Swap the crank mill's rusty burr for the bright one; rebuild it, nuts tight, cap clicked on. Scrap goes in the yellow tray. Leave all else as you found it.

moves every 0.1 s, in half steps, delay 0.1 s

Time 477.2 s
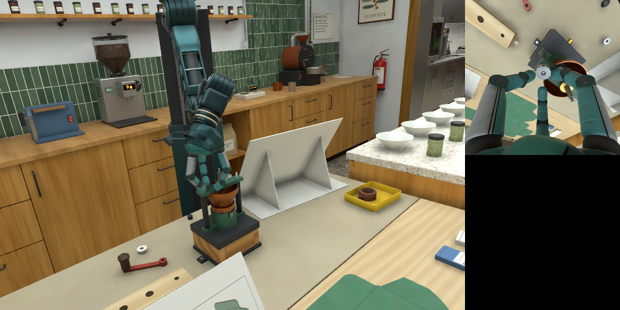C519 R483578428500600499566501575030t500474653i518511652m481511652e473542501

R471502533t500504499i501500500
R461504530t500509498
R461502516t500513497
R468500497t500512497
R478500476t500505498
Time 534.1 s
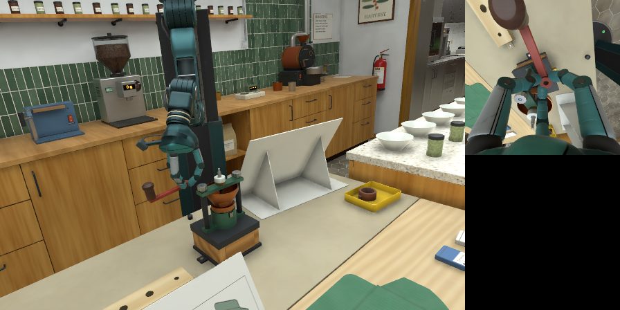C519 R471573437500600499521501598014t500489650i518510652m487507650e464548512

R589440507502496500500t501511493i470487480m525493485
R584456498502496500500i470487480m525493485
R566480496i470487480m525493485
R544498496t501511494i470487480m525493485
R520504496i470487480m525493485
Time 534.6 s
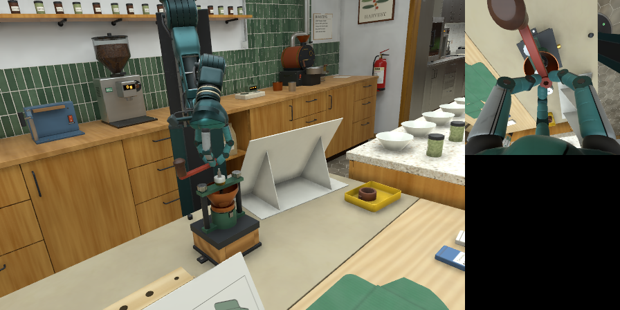C519 R487566437500600500519500598014t500489650i518510652m487507650e472545506

R506502497t501510495i470487480m525494485
Rt501510495i470487480m525494485
R500500500t501510495i469487480m525494485
Rt501510495i469487480m525494486
R504504498498500504500t501510495i469487480m525494486
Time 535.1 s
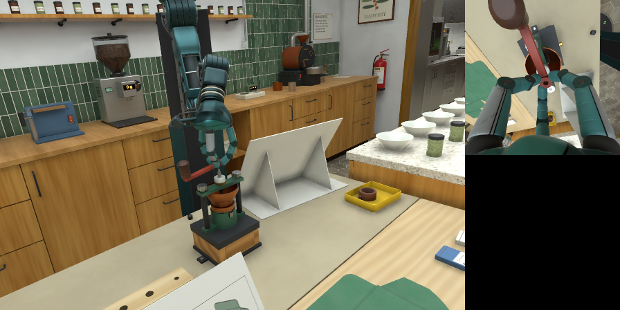C519 R488566437500600500519500598014t500489650i518510652m487507650e472545506

R508506495497500510500t501510495i469487480m525494486
R508508495497500512500t501510495i469487480m525495486
R504508498i469487479m526495485
R500510498t501510495i469487479m526495485
R498510500t501509495i469487479m526495485
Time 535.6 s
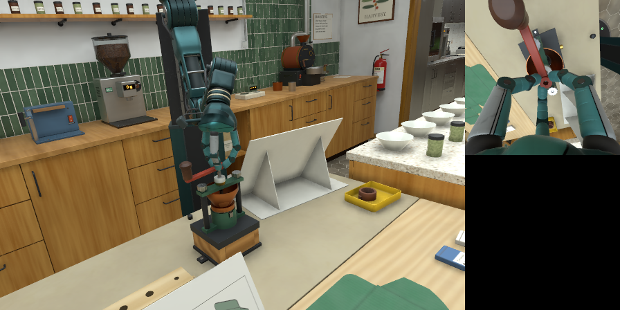C519 R489568436494600499519502598014t500489650i518510652m487507650e474545506

R498510500t501509495i469487479m526495486
R500510500t501509495i469487479m526495486
R500510500t501509495i469487479m526496486
R500510500t501509496i468488479m526496486
R500510502t501509496i468488479m526496486
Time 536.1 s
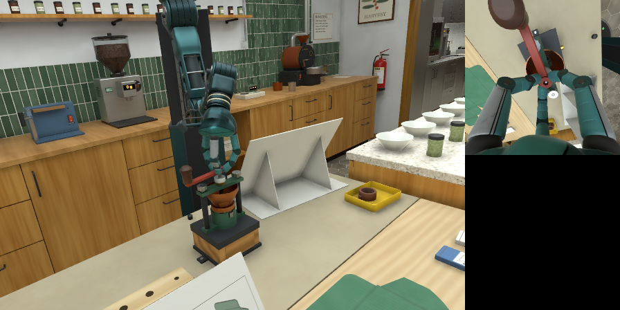C519 R489571436494600499519502598014t500489650i517510652m487508651e473545507

R500510500t501508496i468488479m526496486
R500510500t501509495i468488478m526496485
R500508500t501508495i468488478m526496485
R500508500t501508495i468488478m526496485
R500504500t501508496i468488479m526497486
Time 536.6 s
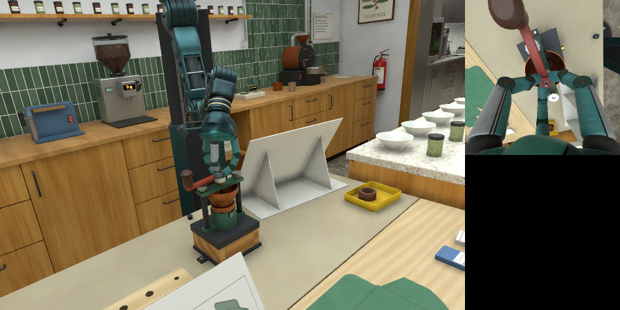C519 R489574436494600499519502598014t500489650i517510652m487507650e473546508

Rt501508496i468488478m526497486
Rt501508496i468488478m526497486
Rt501508496i468488478m526496486
Rt501504498i481493490m514496493
R500502500t500501500i498499500m502500500
Rt500499500i501500500m499500500
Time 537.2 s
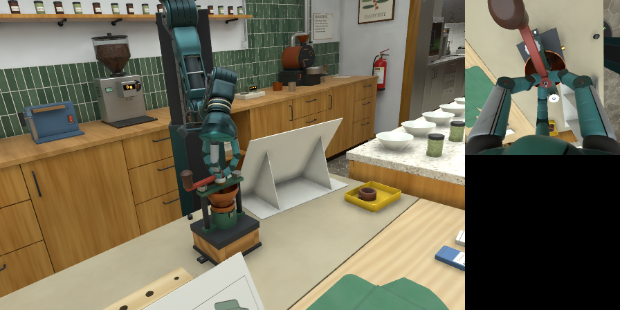C519 R489574436494600499519502598016t500488651i519511653m486508651e473546508

Rt500498500i501500500m499501500
R500500500t500497500i501500499m498501499
R500498500t500497500i501501499m498501500
R500494500t500491501i503502500m495503501
R500486500t500491501i503502500
